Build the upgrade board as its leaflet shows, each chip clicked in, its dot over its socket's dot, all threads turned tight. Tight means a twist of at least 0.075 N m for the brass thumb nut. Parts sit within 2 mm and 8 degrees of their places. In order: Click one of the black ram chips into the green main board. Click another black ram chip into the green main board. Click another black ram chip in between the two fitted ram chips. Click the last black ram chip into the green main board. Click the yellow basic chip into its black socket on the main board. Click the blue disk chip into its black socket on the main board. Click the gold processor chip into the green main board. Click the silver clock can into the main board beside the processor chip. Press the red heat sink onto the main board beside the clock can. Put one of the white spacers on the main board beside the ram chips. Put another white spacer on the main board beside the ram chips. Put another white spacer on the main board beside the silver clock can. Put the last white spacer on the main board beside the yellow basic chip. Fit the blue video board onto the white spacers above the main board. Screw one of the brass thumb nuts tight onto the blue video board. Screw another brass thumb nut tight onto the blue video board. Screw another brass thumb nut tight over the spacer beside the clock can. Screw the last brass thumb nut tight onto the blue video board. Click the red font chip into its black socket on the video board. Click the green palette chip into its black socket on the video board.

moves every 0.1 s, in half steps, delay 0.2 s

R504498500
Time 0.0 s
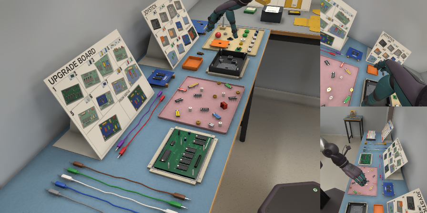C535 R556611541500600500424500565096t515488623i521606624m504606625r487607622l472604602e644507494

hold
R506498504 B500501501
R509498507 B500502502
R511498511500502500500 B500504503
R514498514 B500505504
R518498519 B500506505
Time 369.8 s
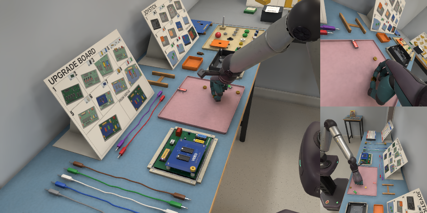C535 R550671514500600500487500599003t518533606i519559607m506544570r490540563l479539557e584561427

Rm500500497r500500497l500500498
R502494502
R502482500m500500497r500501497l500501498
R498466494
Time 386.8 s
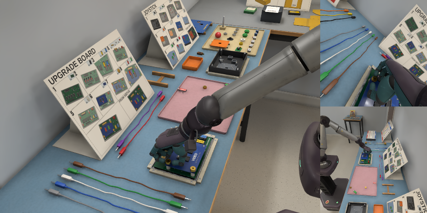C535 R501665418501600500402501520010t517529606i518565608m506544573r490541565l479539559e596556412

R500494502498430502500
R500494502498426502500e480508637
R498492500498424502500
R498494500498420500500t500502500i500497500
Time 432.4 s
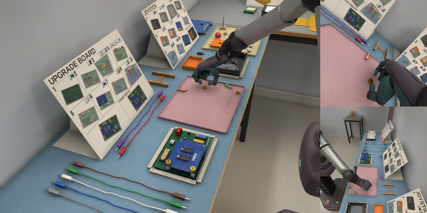C535 R542667533499600499408500539013t517527606i518567608m506544574r490540566l479539560e608559470

hold
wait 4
R502498498
hold
hold
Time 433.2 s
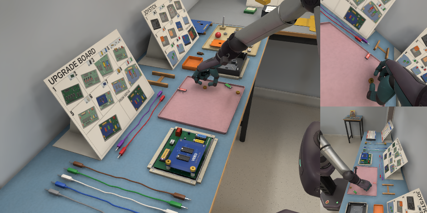C535 R542667533499600499408500539013t517527606i518567608m506544574r490540566l479539560e608559470

R500502498
R502506498502500498500
R502510498
R502514498
R502514500
R502514500
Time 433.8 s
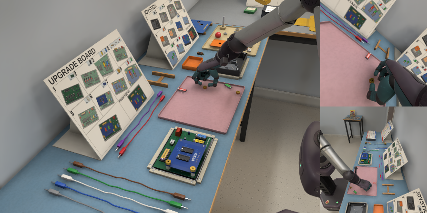C535 R542668533500600500408500539013t517527606i518567608m506544574r490540566l479539560e608559471

R502510500
R502508498
hold
hold
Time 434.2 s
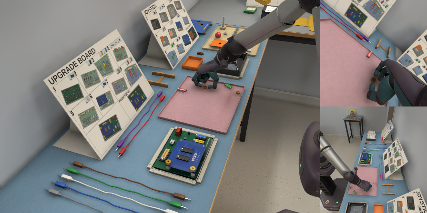C535 R542670533500600500408501539013t517527606i518567608m506544574r490540566l479539560e608560472

hold
Rt500503500i500496500
Rt500505500i500495500
Ri500495500
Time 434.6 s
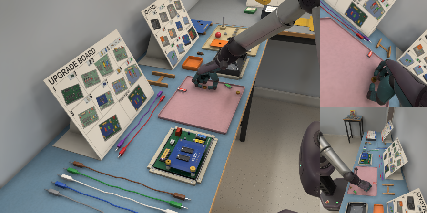C535 R542671533500600500408500539011t517528606i518565608m506544574r490540566l479539560e608560472

Ri500495500
Ri501495500
Rt500501500i501495500
Rt500499500i500499499
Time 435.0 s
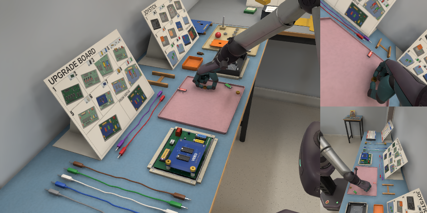C535 R542671533500600500408500539005t517532606i518561608m506544574r490540566l479539560e608560472

Rt500502499i500498498m500500498r500500498l500501498
Rt501503498i501497497m500500497r500500497l500500497
Ri501497498l501500497
Rt501504498i501495498m500500497r500500497l501500497
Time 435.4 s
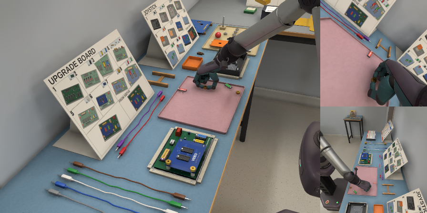C535 R542671533500600500408500539004t517532606i518559608m506544573r490540565l479539558e608560472

Rm500500497r500500497
Rm500500497l500500498
Rm500500497r500500497l500500498
hold
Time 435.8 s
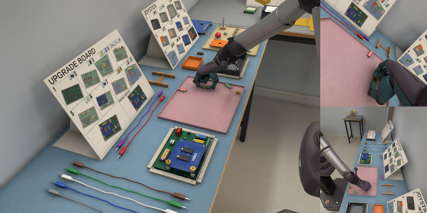C535 R542671533500600500408500539003t518533606i519559608m506544569r490540561l479539555e608560472

R502494500m500500497r500501497l500501498
R502484500
R500470494502498500500m500500497r500501498l500501498
R495454480502494500500
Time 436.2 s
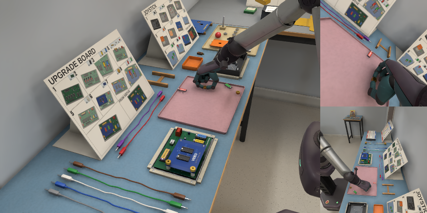C535 R542670533500600500408500539003t518533606i519559608m506544566r490541558l478540553e608560472

R487442459500486500500m500501498r500501498l500501499
R478440429500476500500
R468444404500468500500
R463454384500462500500
